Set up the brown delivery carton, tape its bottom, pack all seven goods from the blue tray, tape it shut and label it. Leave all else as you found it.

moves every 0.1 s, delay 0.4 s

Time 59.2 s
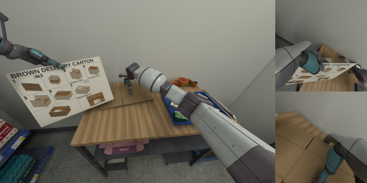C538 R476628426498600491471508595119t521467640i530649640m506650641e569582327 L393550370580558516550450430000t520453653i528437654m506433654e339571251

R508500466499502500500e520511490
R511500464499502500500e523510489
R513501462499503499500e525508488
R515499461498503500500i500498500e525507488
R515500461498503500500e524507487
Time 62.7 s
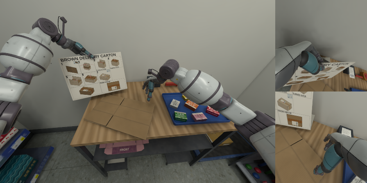C538 R516606378472593476485520597107t522502654i529650640m506609655e625587300 L417553421582558498534450421000t521453653i528436655m506433654e374566301

Rt500503500i500490507 L540503519500506500500
Ri500489506 L540503519500506500500
Ri500489505 L540505519500506500500
Ri500489503 L538503517500506500500
Ri500490501 L525502511
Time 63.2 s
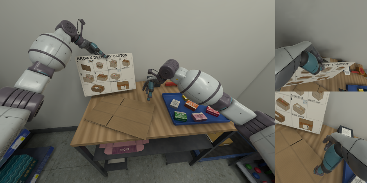C538 R516606378473593476485520597100t522504653i530640647m506609655e624587300 L438556431581558489525450417000t521453653i528436655m506434654e389563312

Ri500491500
Ri500492500
hold
Ri500495500
Ri500495500
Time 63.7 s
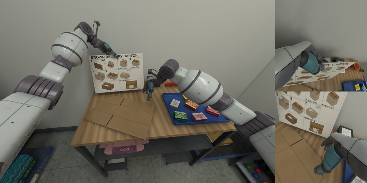C538 R516606378472593476485520597090t522506653i530624655m506609655e624587300 L455558439579557480516449415000t521453653i528436655m506434654e406556321

Rt500501500i500499500 Lt509472488
R502500499499500500500t500511500i500495501m500497500 L502499500
Rt499500500i500499500m500501500 L502499500500500500500
Ri500499500m500501500 L502499500
Rt500495500
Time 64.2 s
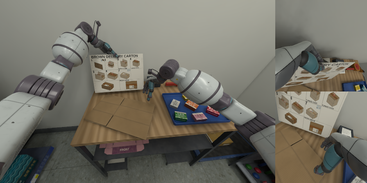C538 R516606378472593476485520597085t522506653i530613655m506609655e625587300 L456558439579558481516450415000t521453653i528436655m506434654e406557321

hold
hold
R482503499501504497500t500497500i500503500m500503500
R463506498502509494500t500493500i500506500m500506500
R449508497502512493500t500490500i500509500m500509500
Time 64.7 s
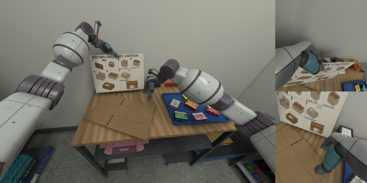C538 R516606378472593475485521597081t521508654i530610655m506609655e625587300 L457558439579558481516450415000t521453653i528436655m506434654e406557321

R449508499503512492500t500489500i500510500m500510500
R450509498503512492500t500490500i500510500m500511500e449506527
R452508498503512492500t500491498i500509499m500511500e446505526 Le497497499
R452508497502512492500t500491497i500509497m500511498e446500525
R451507498502512492500t500489496i500509496m500510497e449482528
